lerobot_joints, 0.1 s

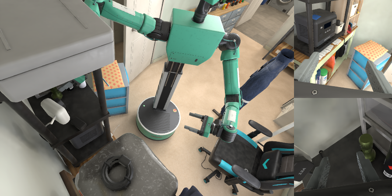R joints -31 117 28 99 -122 80 104, 612 -642 1425, 35 -72 -60, -93 -34 -13, 50. L joints 45 19 -34 81 -69 87 -69, 597 18 1247, -34 -90 -26, -93 36 -1, 85. Torso joints 892. Camera 1043 -282 2021, -58 5 -81, -10 99 13
{"right_j1.pos": -31.1, "right_j2.pos": 117.1, "right_j3.pos": 27.5, "right_j4.pos": 98.9, "right_j5.pos": -122.4, "right_j6.pos": 79.8, "right_j7.pos": 104.2, "right_grip.pos": 46, "left_j1.pos": 44.7, "left_j2.pos": 19.1, "left_j3.pos": -33.6, "left_j4.pos": 80.8, "left_j5.pos": -69.1, "left_j6.pos": 87.2, "left_j7.pos": -68.8, "left_grip.pos": 77, "t1.pos": 891.7}

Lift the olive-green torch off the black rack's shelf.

{"right_j1.pos": -31.5, "right_j2.pos": 117.1, "right_j3.pos": 27.7, "right_j4.pos": 98.0, "right_j5.pos": -121.6, "right_j6.pos": 79.8, "right_j7.pos": 104.3, "right_grip.pos": 46, "left_j1.pos": 44.7, "left_j2.pos": 19.1, "left_j3.pos": -33.6, "left_j4.pos": 80.8, "left_j5.pos": -69.1, "left_j6.pos": 87.2, "left_j7.pos": -68.8, "left_grip.pos": 77, "t1.pos": 891.7}
